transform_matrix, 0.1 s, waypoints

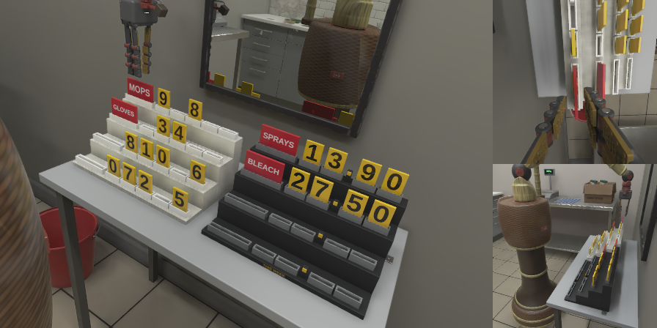R 616 489 1003, 1 1 -100, -96 -26 -1, 30. Base. Camera 131 -399 1272, 65 58 -49, 71 -69 13
matrix: 0.265 -0.964 0.006 0.616 -0.964 -0.265 0.012 0.489 -0.010 -0.009 -1.000 1.003; gripper: 0.030
base: 0.000 0.000 0.000

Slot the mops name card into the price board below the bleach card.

matrix: 0.271 -0.963 0.003 0.615 -0.962 -0.271 0.017 0.487 -0.015 -0.008 -1.000 1.002
